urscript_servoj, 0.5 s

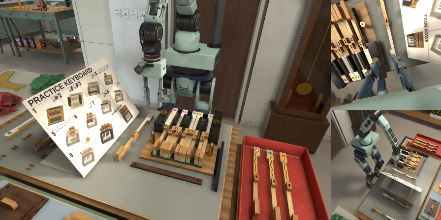R joints 4 28 1 121 0 31 -5, 441 -24 133, 1 1 -100, 2 -100 -1, 41. Torso joints 437. Base. Camera 1150 294 579, -79 -30 -54, -35 94 0
servoj([0.0756, 0.4885, 0.0146, 2.1073, 0.0028, 0.5378, -0.0822])
rq_move(178)
set_torso([0.437])
set_base([0.000, 0.000, 0.0000])

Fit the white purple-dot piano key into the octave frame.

servoj([0.1378, 0.5850, 0.0059, 2.1132, -0.0059, 0.4315, -0.1446])
set_base([0.000, 0.000, -0.0002])
